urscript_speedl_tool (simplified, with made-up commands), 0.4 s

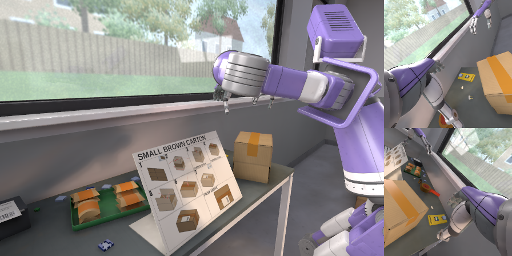R 423 136 1274, -26 97 -1, -96 -26 -6, 78, tips 15 1 124, 21 93 125, 4 93 126, -13 94 121. L 144 116 959, -2 96 26, 6 26 -96, 96, tips 15 31 112, 21 -124 112, 4 -124 113, -13 -125 110. Base. Camera 477, 0 22 98, 100 -2 0

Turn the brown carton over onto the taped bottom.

right: speedl(in_tool([0.000, 0.000, 0.000, 0.00, 0.00, 0.00]), a=5)
right: rq_move(48)
right: set_thumb([0.000, 0.000, 0.000])
right: set_index([0.000, 0.000, 0.000])
right: set_middle([0.000, 0.000, 0.000])
right: set_ring([0.000, 0.000, 0.000])
left: speedl(in_tool([0.000, 0.000, 0.000, 0.00, 0.00, 0.00]), a=5)
left: rq_move(0)
left: set_thumb([0.000, 0.000, 0.000])
left: set_index([0.000, 0.000, 0.000])
left: set_middle([0.000, 0.000, 0.000])
left: set_ring([0.000, 0.000, 0.000])
set_base([-0.154, -0.151, 0.558])
